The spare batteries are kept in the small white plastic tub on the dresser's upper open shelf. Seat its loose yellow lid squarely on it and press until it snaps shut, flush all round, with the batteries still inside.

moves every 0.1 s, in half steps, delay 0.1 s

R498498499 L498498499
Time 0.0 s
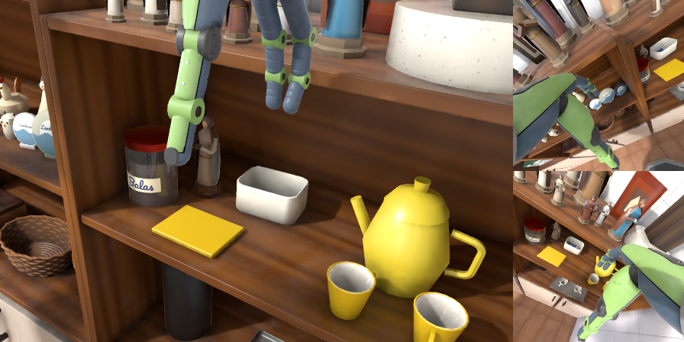C527 R498531330500600500553500585118t515472641i523610644m506610644e407493260 L391538401500600500447500415118t515527641i523390644m506390644e280489373

R498502499 L498502499
R497512498e500514500 L497514498e500514500
R496526500e500530500 L496528500e498530499
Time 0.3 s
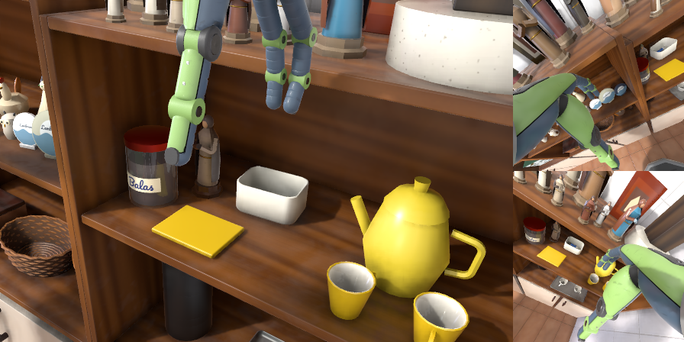C527 R499531330500600500553500585118t515472641i523610644m506610644e407493260 L391538401500600500447500415118t515527641i523390644m506390644e281489373

R496542500e500544500 L496542500e500544500
R497552501e498548499 L497552501e500548500
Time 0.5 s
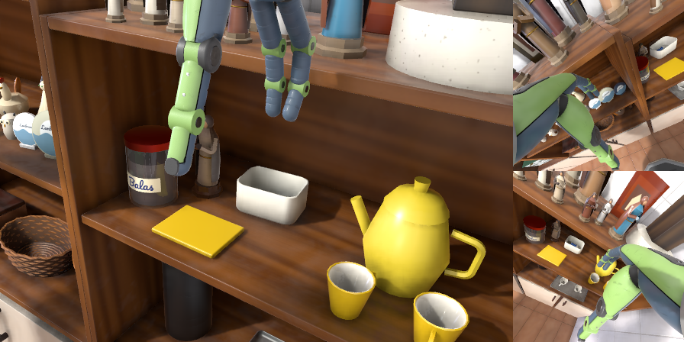C527 R498533330500600500553500585118t515472641i523610644m506610644e407495260 L391541401500600500447500415118t515527641i523390644m506390644e280492372

R498558499e498548499 L498558499e500548500
R498552499e498548499 L498554499e500548500
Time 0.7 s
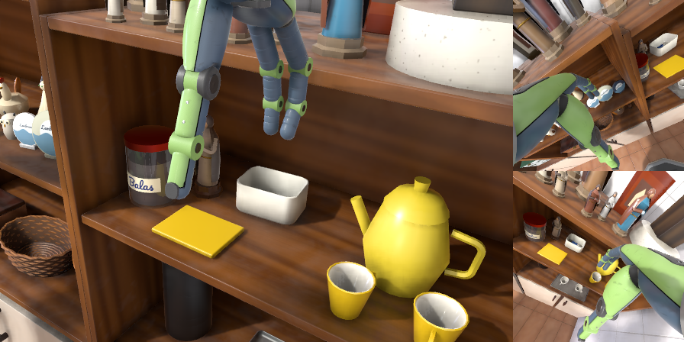C527 R498538330500600500552500585118t515472641i523610644m506610644e407499260 L391546401500600500447500415118t515527641i523390644m506390644e280496372

R498546499e500548500 L498548499e500548500
R497546501e500548500 L497548501e500548500
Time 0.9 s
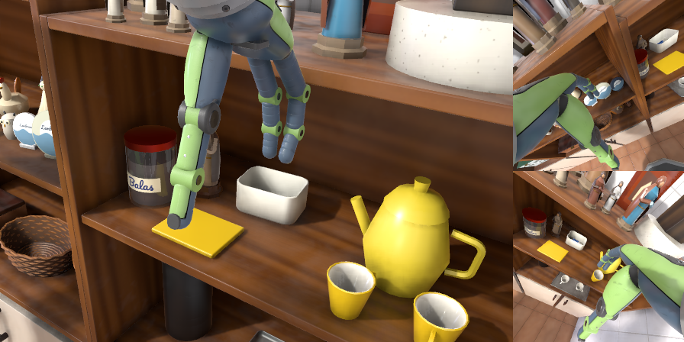C527 R498544330500600500552500585118t515472641i523610644m506610644e407504260 L391551401500600500447500415118t515527641i523390644m506390644e280501372

R496546500e500548500 L497548501e500548500
R496546500e500548500 L496546500e500548500
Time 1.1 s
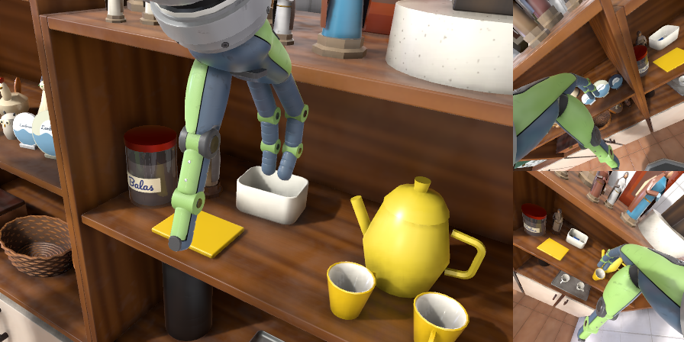C527 R498548330500600500553500585118t515472641i523610644m506610644e407508260 L391556401500600500447500415118t515527641i523390644m506390644e280505372

R497546498e500548500 L496546500e500548500
R498546499e500548500 L497544498e500548500
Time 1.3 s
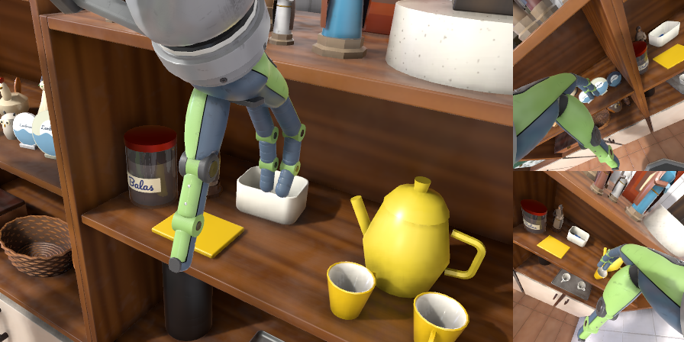C527 R498553330500600500553500585118t515472641i523610644m506610644e407513260 L391560401500600500447500415118t515527641i523390644m506390644e280510372

R498544499e500548500 L498546499e500548500
R497544501e500548500 L498544499e500548500
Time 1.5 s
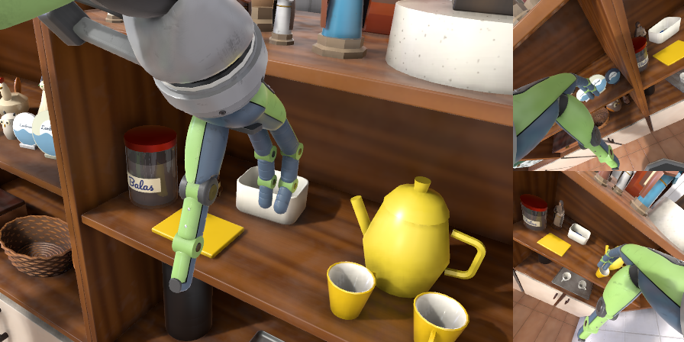C527 R498558330500600500552500585118t515472641i523610644m506610644e407518260 L391565401500600500447500415118t515527641i523390644m506390644e280514372

R497538501e502548501 L497540501e500548500
R497528501e502544501 L498528499e500544500
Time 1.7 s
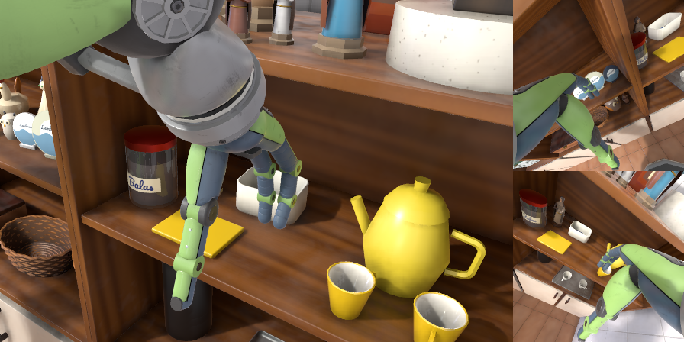C527 R498562330500600500553500585118t515472641i523610644m506610644e407522260 L391569401500600500447500415118t515527641i523390644m506390644e280519372

L498514499
hold
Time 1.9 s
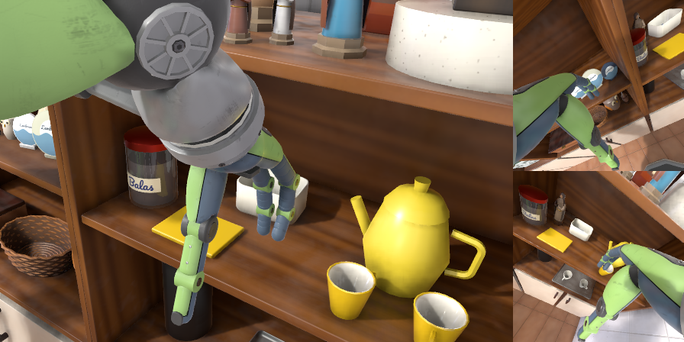C527 R498565330500600500553500585118t515472641i523610644m506610644e407526260 L391573401500600500447500415118t515527641i523390644m506390644e280523372

hold
hold
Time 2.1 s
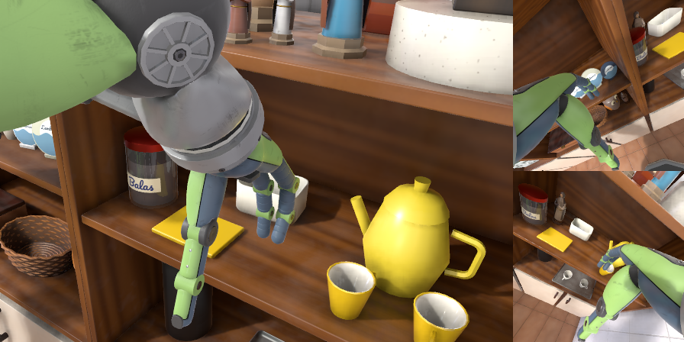C527 R498565330500600500553500585118t515472641i523610644m506610644e407528260 L391573401500600500447500415118t515527641i523390644m506390644e281524372

hold
hold
R488510514501500498500
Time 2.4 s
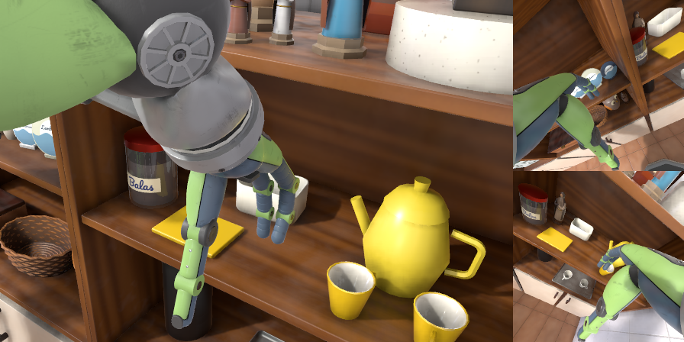C527 R498566330500600500553500585118t515472641i523610644m506610644e407528260 L391573401500600500447500415118t515527641i523390644m506390644e281524373

R478522531t500501500
R465536554504500498500i500499500m500499500
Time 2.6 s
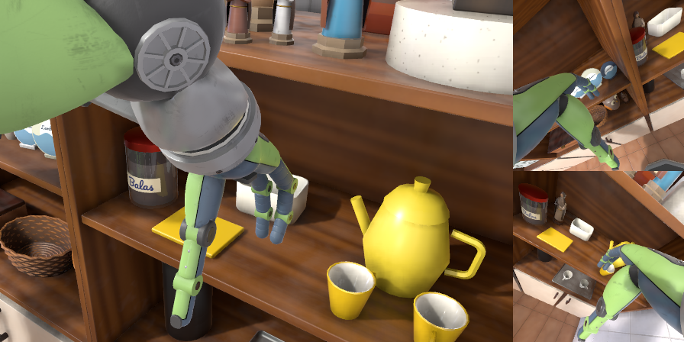C527 R497567332500600500552500585118t515472641i523610644m506610644e407528260 L391573401500600500447500415118t515527641i523390644m506390644e281524373

R459544569504500498500t500501500
R451552578504500498500i500499500m500499500
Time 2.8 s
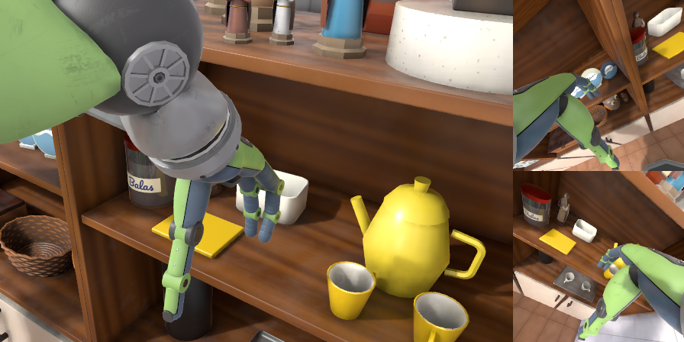C527 R494570337501600501553499585118t515474641i523610644m506610644e406528260 L391573401500600500447500415118t515527641i523390644m506390644e281524373

R449554582505500496500i500499500m500498500
R448556583506500497500m500499500
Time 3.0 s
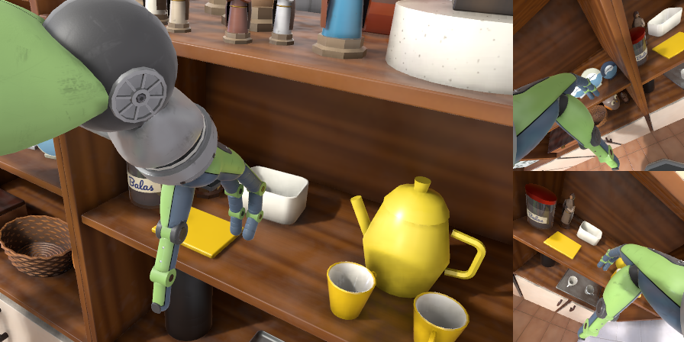C527 R490576345502600502553498585118t515474641i523609644m506609644e406527260 L391573401500600500447500415118t515527641i523390644m506390644e281524373

R450554584506500497500t500501501i500499500m500499500
R451554587506500497500
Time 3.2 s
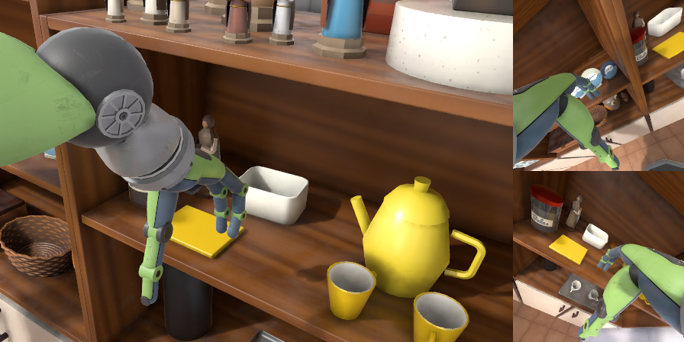C527 R486581353503600504553495585118t515474641i523608644m506609644e405527260 L391573401500600500447500415118t515527641i523390644m506390644e281524373

R456552590
R469546595504498498500
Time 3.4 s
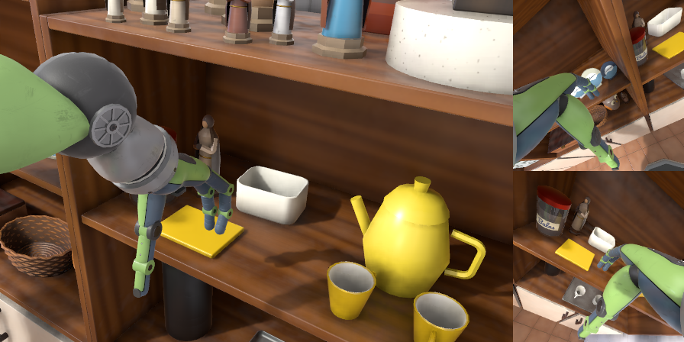C527 R481586361504600505553493585118t515474642i523608644m506608644e406527262 L391573401500600500447500415118t515527641i523390644m506390644e281524373

R486538602
R503530608
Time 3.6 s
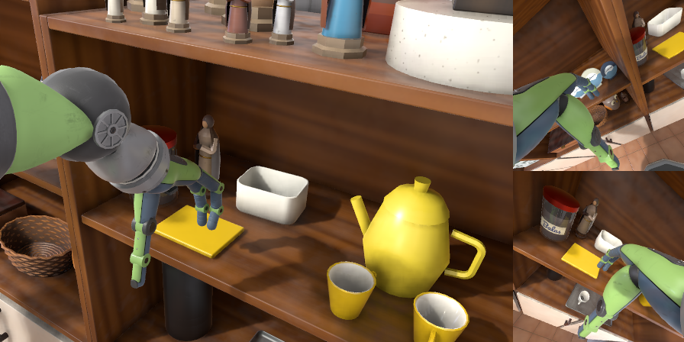C527 R479591370504600506552493585118t515475642i523608644m506608644e409526266 L391573401500600500447500415118t515527641i523390644m506390644e281524373

R512522608500500500500
R515516596
